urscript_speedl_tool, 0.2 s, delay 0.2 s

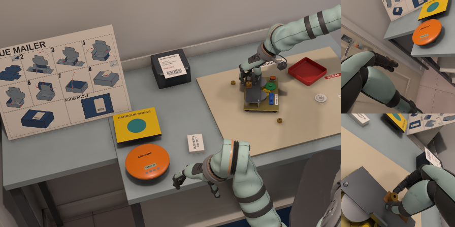R 170 1153 1251, 1 100 0, -100 2 8, 9, tips 12 25 105, 13 55 106, 6 37 53. L -16 1028 739, 0 100 0, 92 0 -40, 81, tips 13 10 103, 18 -89 104, 3 -89 105. Base. Camera 1222, -6 71 70, 100 8 0

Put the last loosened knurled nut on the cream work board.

speedl(in_tool([-0.004, 0.005, -0.003, -0.01, 0.01, 1.77]), a=5) # right
rq_move(224) # right
set_thumb([0.000, 0.000, 0.000]) # right
set_index([0.000, 0.000, 0.000]) # right
set_middle([0.000, -0.003, 0.024]) # right
speedl(in_tool([0.000, 0.000, 0.000, 0.00, 0.00, 0.00]), a=5) # left
rq_move(0) # left
set_thumb([0.000, 0.000, 0.000]) # left
set_index([0.000, 0.000, 0.000]) # left
set_middle([0.000, 0.000, 0.000]) # left
set_base([0.000, 0.000, 0.00])
